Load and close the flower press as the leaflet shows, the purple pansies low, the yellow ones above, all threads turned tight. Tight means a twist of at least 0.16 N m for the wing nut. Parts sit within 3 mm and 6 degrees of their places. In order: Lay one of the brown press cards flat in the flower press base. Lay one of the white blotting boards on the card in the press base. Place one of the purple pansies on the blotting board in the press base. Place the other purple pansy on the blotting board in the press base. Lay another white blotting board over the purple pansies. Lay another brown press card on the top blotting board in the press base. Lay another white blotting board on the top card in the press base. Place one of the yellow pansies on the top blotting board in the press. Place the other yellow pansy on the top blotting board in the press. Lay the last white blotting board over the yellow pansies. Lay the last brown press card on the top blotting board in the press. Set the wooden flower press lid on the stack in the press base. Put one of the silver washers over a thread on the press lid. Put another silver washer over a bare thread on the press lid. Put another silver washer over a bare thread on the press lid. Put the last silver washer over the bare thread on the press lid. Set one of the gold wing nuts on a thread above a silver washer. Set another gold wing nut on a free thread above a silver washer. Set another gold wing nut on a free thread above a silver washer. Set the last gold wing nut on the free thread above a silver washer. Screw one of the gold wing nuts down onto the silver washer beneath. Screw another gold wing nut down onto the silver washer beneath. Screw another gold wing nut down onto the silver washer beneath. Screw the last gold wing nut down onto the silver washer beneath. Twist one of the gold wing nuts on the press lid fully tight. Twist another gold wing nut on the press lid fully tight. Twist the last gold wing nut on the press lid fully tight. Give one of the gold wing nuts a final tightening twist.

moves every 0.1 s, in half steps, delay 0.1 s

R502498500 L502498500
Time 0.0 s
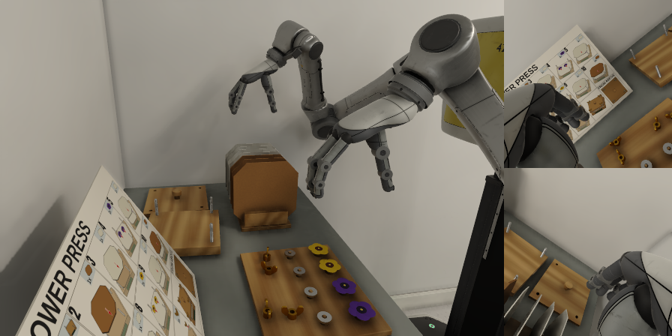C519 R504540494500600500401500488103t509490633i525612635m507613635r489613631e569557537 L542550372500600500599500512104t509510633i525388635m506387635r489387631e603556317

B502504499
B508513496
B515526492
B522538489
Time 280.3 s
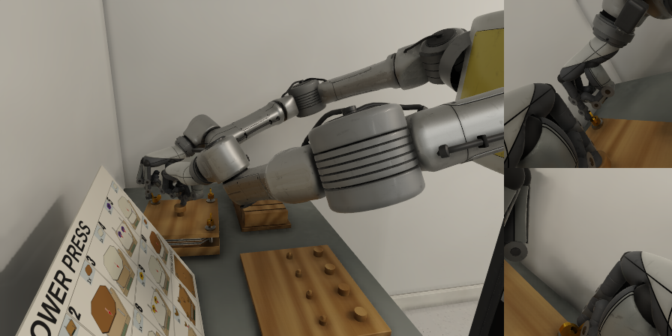C519 R434592453474594478414467461000t522547587i518555635m507547580r489543572e547532509 L458588434478594527578534447000t523452587i520457631m506453581r489456572e532527333

R505502510
R502500498 Li499501499
R500500496
Ri500496499 Li499501499
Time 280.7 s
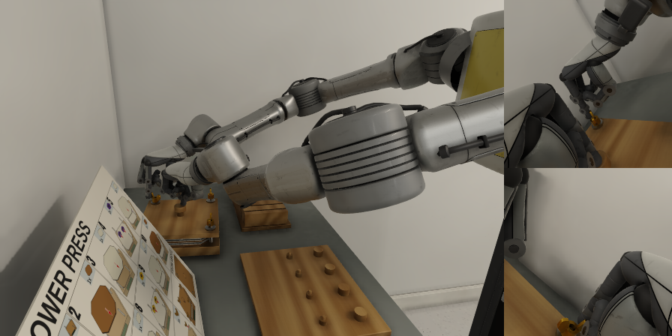C519 R434592453474594478414467461000t522547587i518556636m507547580r489543572e547532509 L458588434478594527578534447000t523452587i520456631m506453581r489456572e532527333

Ri500496498
R502500500i501494498
Ri501494498
hold
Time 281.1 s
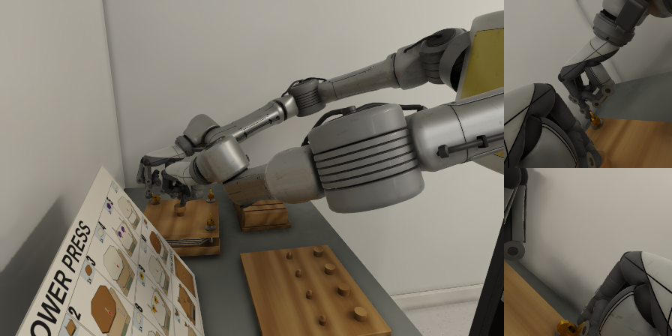C519 R434592453474594478414467461000t522547587i518554635m507547580r489543572e547532509 L458588434478594527578534447000t523452587i520456631m506453581r489456572e532527333

R502504498i501495498
R501506492 Li500502499
R503506484500500498500
R503504480 Li500503499
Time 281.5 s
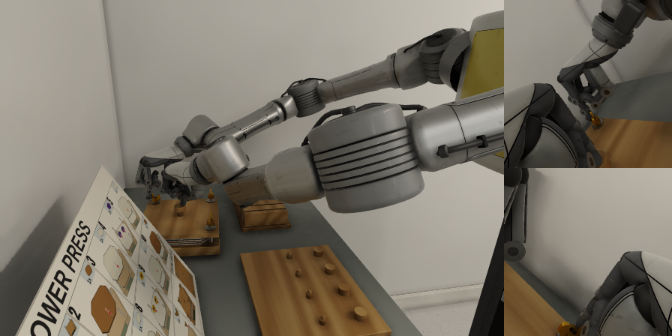C519 R433593452474594478414467461000t522547587i519550634m507547580r489543572e546533508 L458588434478594527578534447000t523452587i520456631m506453581r489456572e532527333

R501494482i500498499
R501482488i500498499
R502468494i499502501
R502458498i499505502
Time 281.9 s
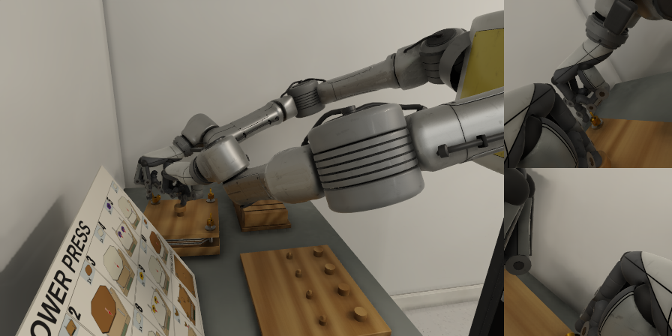C519 R433589450475594478414468461000t522547587i519548633m507547580r489543572e546532508 L458588434478594527578534447000t523452587i520457631m506453581r489456572e532527333

R516454499i499504501
R536456503 Li500502499
R565466509 Li499501499
R591480514i500499500
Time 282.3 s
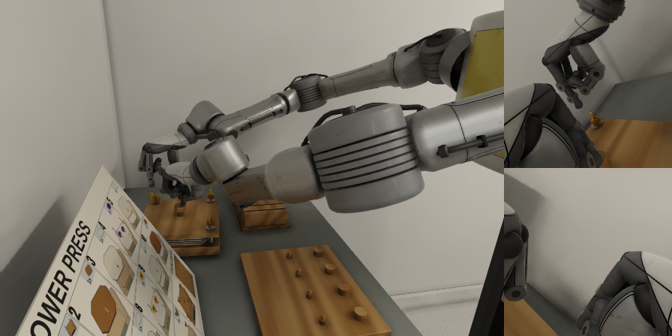C519 R441580451474594478414467461000t522547587i519551634m507547580r489543572e551530516 L458588434478594527578534447000t523452587i520457631m506453581r489456572e532527333

R609494516500500500500i500498500
R613500516i500499500
R605504515i500501500
R595508511
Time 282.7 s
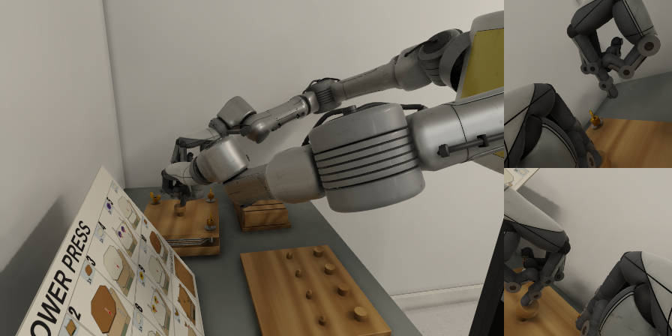C519 R463579455474594478414467462000t522547587i519550634m507547580r489543572e568534529 L458588434478594527578534447000t523452587i520456631m506453581r489456572e532527333

R575508509 Li500502499
R553508506i500502501e536498524 Li500503499
R528506502e517494513
hold
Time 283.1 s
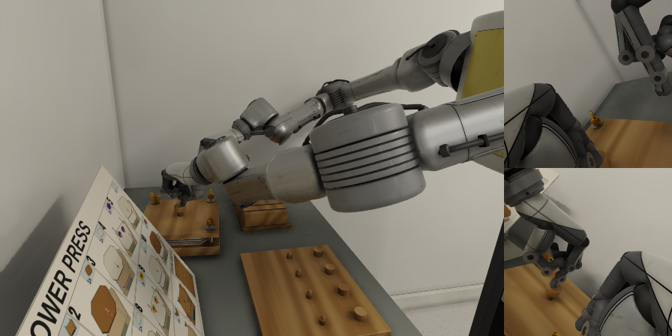C519 R475581457474594478414467462000t522547587i519550634m507547580r489543572e577535535 L458588434478594527578534447000t523452587i520456631m506453581r489456572e532527333

hold
R500500498
Li500502499
Li499501499
hold
R498502498
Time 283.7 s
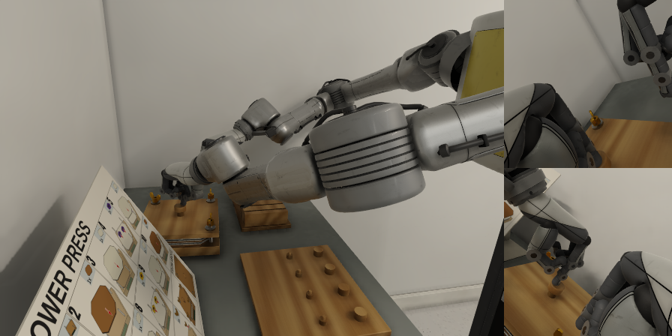C519 R475581457474594478414467461000t522547587i519551634m507547580r489543572e577534535 L458588434478594527578534447000t523452587i520456631m506453581r489456572e532527333

Li499501500
hold
hold
R500496496500500502500 L498514494i499501499
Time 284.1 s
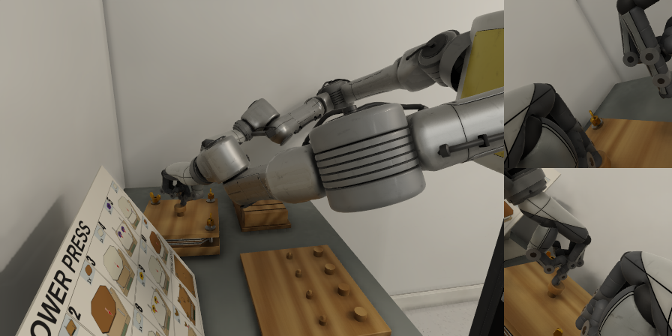C519 R475581457474594478414467461000t522547587i519551634m507547580r489543572e576535535 L458588434478594527578534447000t522452587i520456631m506453581r489456572e532527333

R498494494 L494508496
L494498496i499499500
L500484496
L504466496i498497501
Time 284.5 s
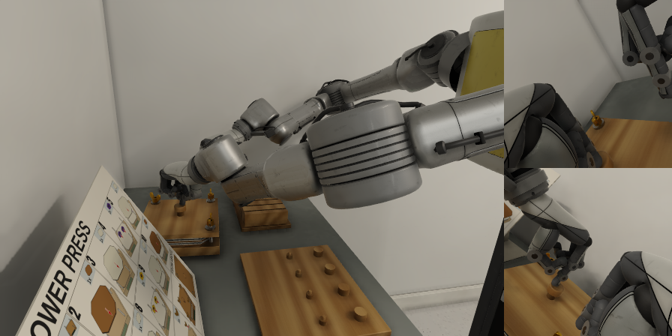C519 R474581456474594478414467461000t522547587i519551634m507547580r489543572e576535535 L457587434478594526579533448000t522452587i520456631m506453581r489456572e532525333

L506456498i498495503
L506478494i499494503
L503508490i499495502
L501524490
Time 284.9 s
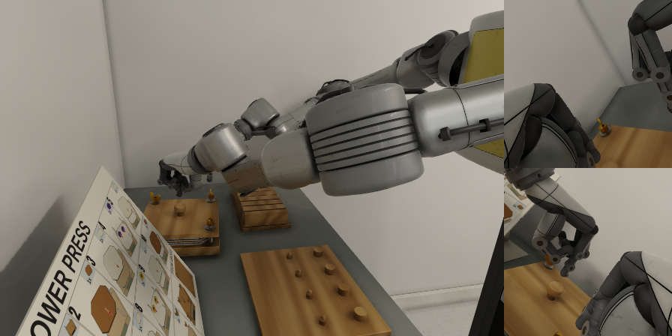C519 R474580456474594478414467461000t522547587i519551634m507547580r489543572e577535535 L458583433478594526578533448000t523452587i519449634m506453581r489456572e531523331

L500524496
L502522498
L504520498
L504516498
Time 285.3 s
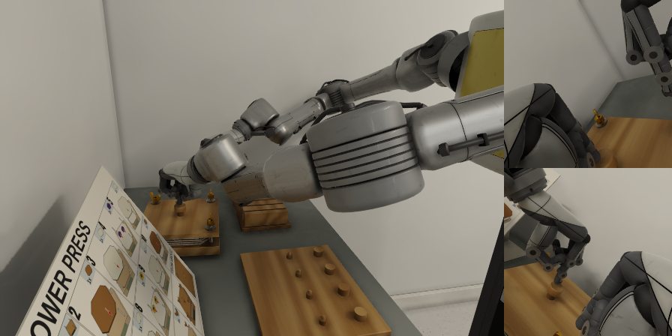C519 R474581456474594478414467461000t522547587i519551634m507547580r489543572e577535535 L457588433478594526578533447000t522453587i519451634m506453581r489456572e532527332

L502512498
L502514498i500499500
hold
hold
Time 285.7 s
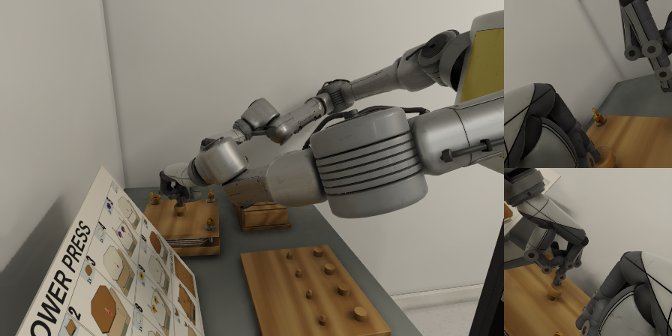C519 R475580456474594478414467461000t522547587i519551634m507547580r489543572e576535535 L458588433477594526578534448000t522453587i519451634m506453581r489456572e533528332

hold
L502516498
L502518498498500498500
Li500498501
hold
L502520498i499496501
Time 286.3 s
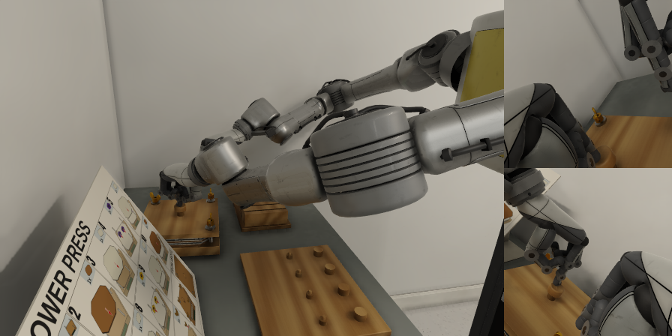C519 R475580456474594478414467461000t522547587i519551634m507547580r489543572e576535535 L458588433477594526578533447000t522453587i519450634m506453581r489456572e532528332

hold
Li499496501
hold
hold
R490508499
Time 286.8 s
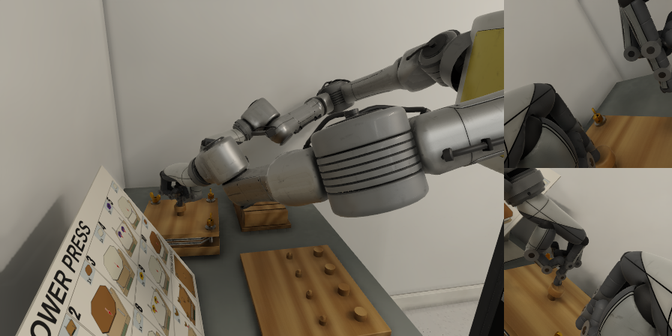C519 R475580456474594478414467461000t522547587i519551634m507547580r489543572e576535535 L458588433478594526578533447000t522453587i519449634m506453581r489456572e533528332

R482518501 Li499495501
R478532504 L500520498
R478540504
R486540501
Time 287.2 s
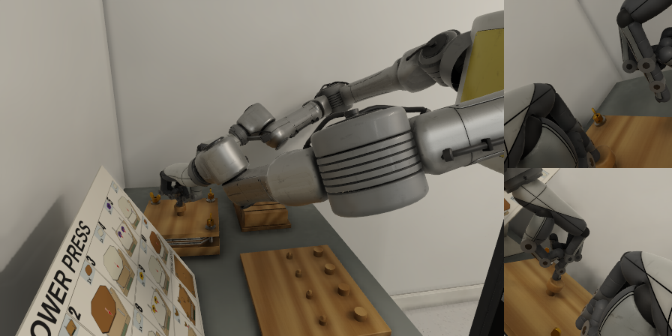C519 R471586457474594478414467461000t522547587i519551634m507547580r489543572e574538532 L458588433478594526578533447000t522453587i519449634m506453581r489456572e532528332

R496534500
R507522508 Li499494501
R513508515
R513502519 Li499493502
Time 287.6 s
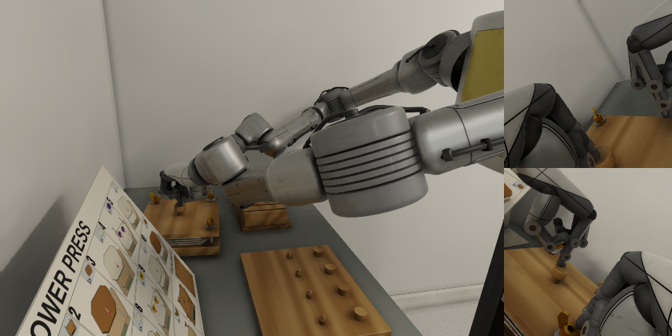C519 R471591459474594478414467461000t522547587i519551634m507547580r489543572e576541532 L458588433478594526578533447000t522453587i519449634m506453581r489456572e532528332

R513500517
R517500513 Li498492502
R525500508 Li498491502
R526500498i500498499
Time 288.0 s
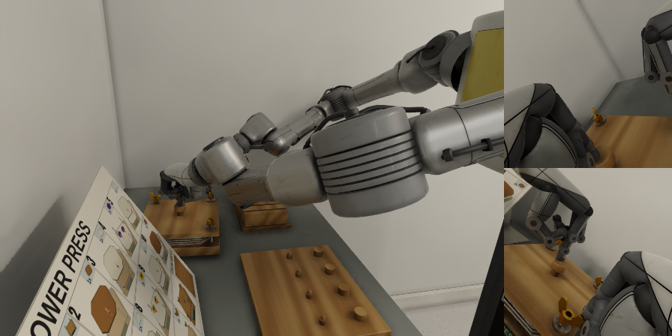C519 R475591462473594478414467461000t522547587i519554635m507547580r489543572e580540534 L458588433478594526578533447000t522453587i519449634m506453581r489456572e533528332

R525500486i500497499 Li498490502
R518500475 Li498489502
R512500467
R503502464 Li498488503
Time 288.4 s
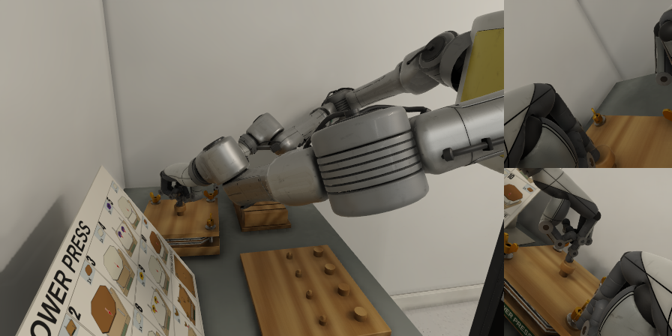C519 R479591458473594478414467462000t522547587i519551634m507547580r489543572e582543534 L458588433478594526578533447000t522452587i519448634m506453581r489456572e532528332

R495500462
R486500467
R476500476
R473500488i499503501
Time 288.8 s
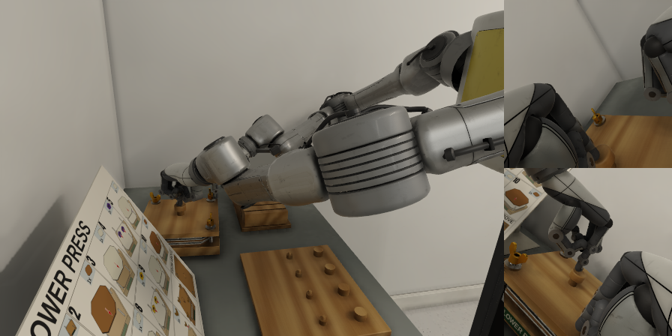C519 R477592452474594478414467461000t522547587i519548633m507547580r489543572e578546530 L458588433478594526578533447000t522452587i518447635m506453581r489456572e533528332

R472500500 Li498488502
R475500510i499504501
R477502520i499505501
R486502529
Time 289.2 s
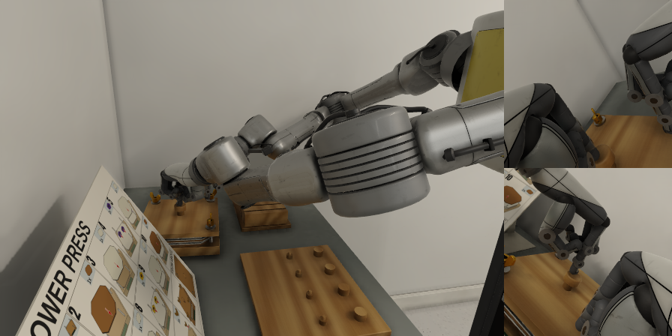C519 R472592453474594478414467461000t522547587i519549634m507547580r489543572e575544529 L458588433478594526578533447000t522452587i518447635m506453581r489456572e533528332

R492500535 Li497487503
R503500536
R512502531i499505502
R522502525i499505502 Li498488502
